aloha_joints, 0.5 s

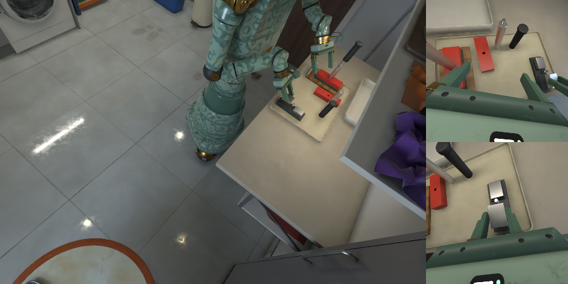R joints 4 14 -50 123 14 -97 77, 361 -41 932, 64 15 -76, 11 -99 -11, 36. L joints 10 45 -37 141 40 -93 71, 385 181 1007, 66 -18 -73, -26 -97 0, 110. Torso joints 431. Base. Camera 509 -954 1742, -23 46 -86, 71 68 18
[0.178, 0.785, -0.647, 2.455, 0.704, -1.623, 1.234, 1.00, 0.067, 0.239, -0.865, 2.155, 0.241, -1.690, 1.336, 0.32, 0.431, 0.000, 0.000, 0.000]

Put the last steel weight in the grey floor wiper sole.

[0.178, 0.785, -0.647, 2.455, 0.704, -1.623, 1.234, 1.00, 0.065, 0.252, -0.872, 2.137, 0.221, -1.648, 1.340, 0.01, 0.431, 0.000, 0.000, 0.000]
